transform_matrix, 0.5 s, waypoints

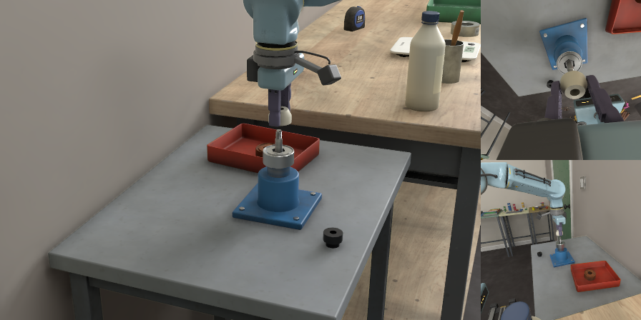R 608 218 171, 0 -1 -100, 0 -100 1, 36. Camera 262 1191 555, 35 -84 -41, -92 -38 -1
matrix: 1.000 0.003 0.002 0.608 0.003 -1.000 -0.011 0.218 0.002 0.011 -1.000 0.171; gripper: 0.036

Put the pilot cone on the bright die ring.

matrix: 1.000 0.002 0.006 0.610 0.002 -1.000 -0.010 0.219 0.006 0.010 -1.000 0.158; gripper: 0.031
